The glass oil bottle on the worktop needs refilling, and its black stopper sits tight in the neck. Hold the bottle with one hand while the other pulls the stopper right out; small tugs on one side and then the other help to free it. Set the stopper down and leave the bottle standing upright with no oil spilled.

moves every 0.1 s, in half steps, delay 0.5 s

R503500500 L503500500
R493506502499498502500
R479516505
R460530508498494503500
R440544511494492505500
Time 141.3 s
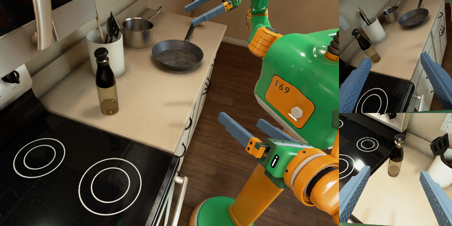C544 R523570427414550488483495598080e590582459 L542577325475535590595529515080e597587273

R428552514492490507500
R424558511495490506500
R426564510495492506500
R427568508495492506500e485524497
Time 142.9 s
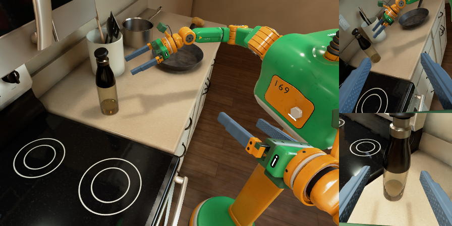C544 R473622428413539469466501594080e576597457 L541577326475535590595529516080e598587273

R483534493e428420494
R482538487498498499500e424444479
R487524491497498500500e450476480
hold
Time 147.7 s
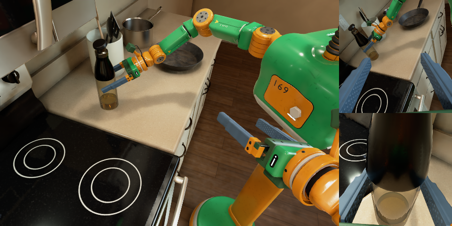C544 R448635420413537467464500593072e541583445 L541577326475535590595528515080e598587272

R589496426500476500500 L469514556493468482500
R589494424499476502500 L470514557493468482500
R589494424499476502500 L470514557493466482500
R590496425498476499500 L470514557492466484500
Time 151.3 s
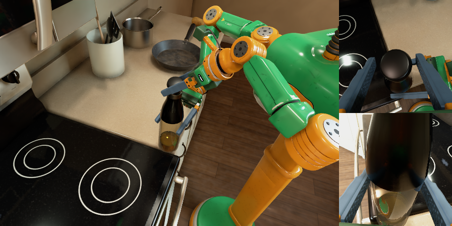C544 R508635369444537426420500560072e552582453 L512598375443571542559500581064e567568305

L507494498503500502490
R503498500 L508490496505500504490
L508486496505500504500
L508482496504500505500
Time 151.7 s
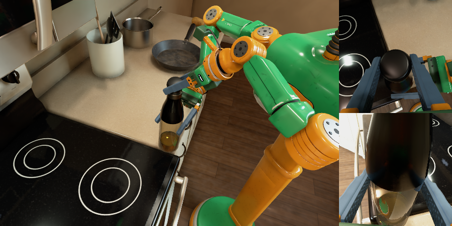C544 R508635369444537426420500560072e552582453 L511599375443571541559500581044e567568305

L504482498502502501500
L499484502496502495500
L498484503494500491500
L502484504496500492500
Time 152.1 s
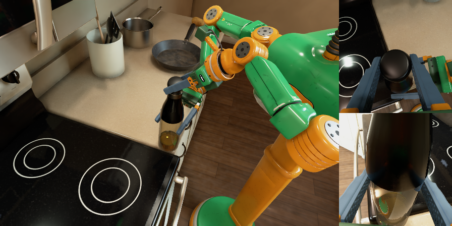C544 R508634369444538426420499560072e552582453 L512598375441569542558500581044e567568304

L507482500502500501500
L510490493507500508500
L510494490507500510500
L509492492507500508500
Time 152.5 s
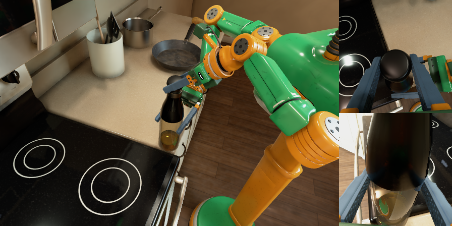C544 R508633369444537426420500560072e552582453 L511597375444572540559501581044e567567305

L506490499500500500500
L502490504495500494500
L502492504
L503496502
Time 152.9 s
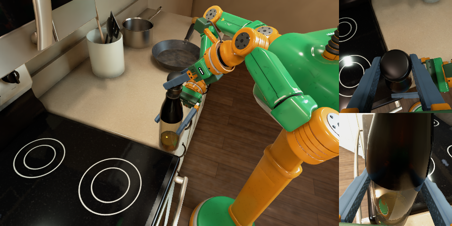C544 R508635369444537426420500560071e552582453 L511594375442570542559500581044e567566306

hold
hold
hold
hold
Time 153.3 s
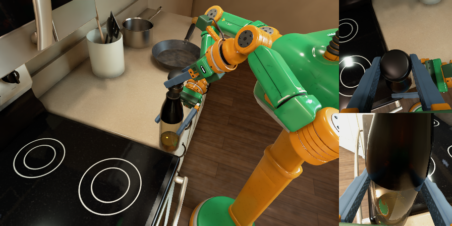C544 R508635369444537426420500560071e552582453 L512592375443571542559500581044e567565306

hold
L504500498
hold
hold
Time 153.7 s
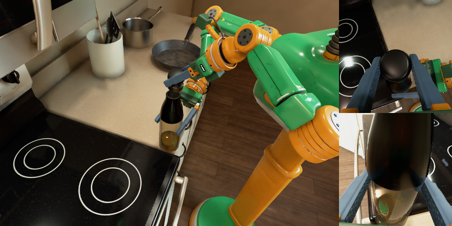C544 R508635369444537426420500560071e552582453 L511592375443571542559500581044e567565306

hold
R491498508500504500500 L504494508
R475498521500508500500 L501490518
R454498538500512500500 L498492526
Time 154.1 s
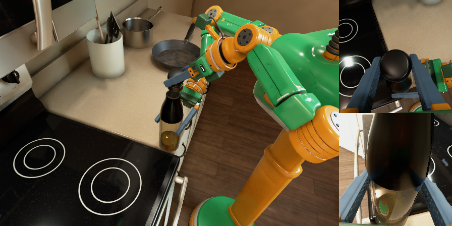C544 R508635369444537426420500560071e552582453 L511592375443571542559500581044e567565306

R439498552502516501500 L499502529
R431500561502520501500 L499534524500502500500
R425500564500522503500 L499566519502504501500
R424500563500522503500 L499588514502506501500
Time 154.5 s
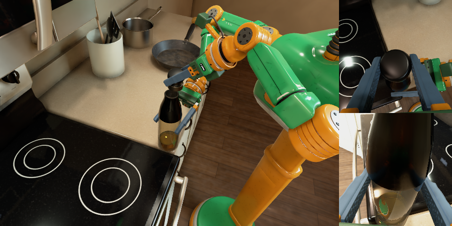C544 R506635370443538427421500562071e552582453 L511592376443571541559500581044e567564307

R424498563500522500500 L501596513500506500500
R423498565500522500500 L501598516497506500500
R423498567502524501500 L503598517497506500500
R425498569502524501500 L504598515500504500500
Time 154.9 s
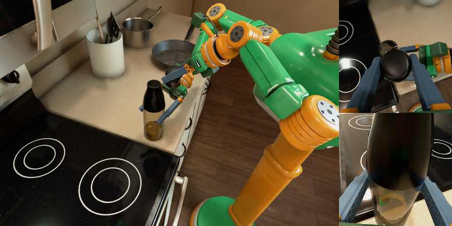C544 R492635383434538435430500571071e554581454 L510596383443571542560500580044e565565312

R426498567502522501500 L503598512500504500500
R425498564502522501500 L504598505500506500500
R427502563500522500500e461506472 L505598504500506500500
R437512555500520500500 L506598499498506499500
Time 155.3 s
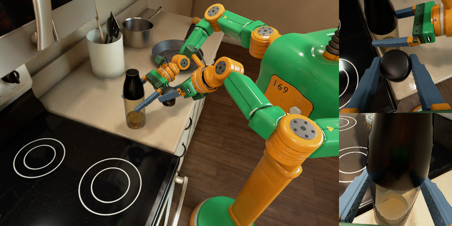C544 R474635397425538446442501581071e552581453 L509618387445571545564500577044e564577313

R454522543502516501500 L505594496497506500500
R478528523 L507578498
R497528508 L508560496500502500500
R506516499500502500500 L508540496
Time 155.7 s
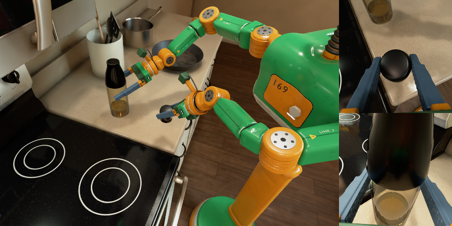C544 R457635412417538459456500590071e547583450 L509640390447570548567500574044e565589316

L508526496
L505512496
L504502498
hold
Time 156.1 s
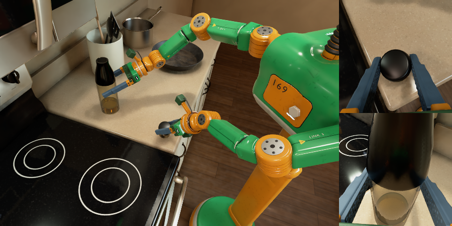C544 R447641421414537466464500593071e540586443 L509660390449571549569500572044e568600320

hold
R505500496500500500510 L504500498500500500528
hold
hold
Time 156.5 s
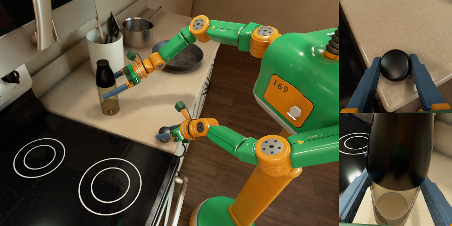C544 R448642421413537467464500593071e539587442 L509665390449570550570500572044e569604323

hold
R512494501 L508490496
R525488506 L516478489
R545480516 L527462477e492480457
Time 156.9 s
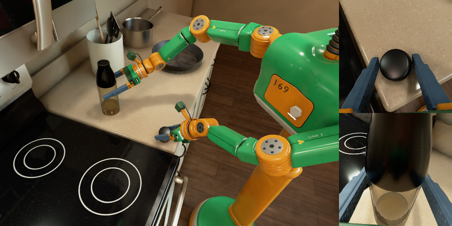C544 R448642420413537467464500593080e539587441 L509665390449570550570500572063e569604323

R565470520 L537442467
R575464523 L542432464
R579464524 L543428462
R569470521 L537438467
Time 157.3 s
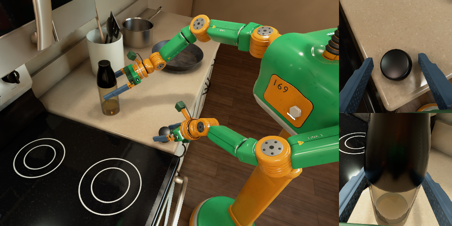C544 R449642421413538467464500593080e539587442 L509663390449571550570500572072e569604322

R549478514 L528456476
R528486506 L516474485
R513496499 L506490495
R504500498
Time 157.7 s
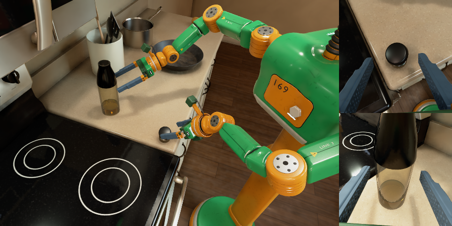C544 R462636426413538467465500594080e551582452 L517651382449570550570500572072e569598309

hold
hold
hold
hold
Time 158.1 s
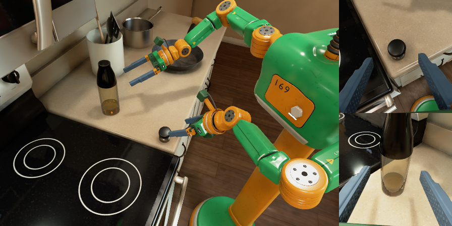C544 R472632430413538467465500594080e562578457 L522642378449571550570500572072e570593300

hold
hold
hold
hold
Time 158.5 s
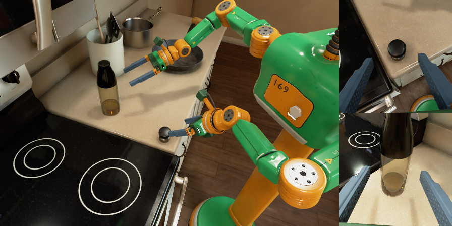C544 R471632430413538467464500593080e562578458 L522642378450571549570500572072e570593300

hold
hold
hold
hold
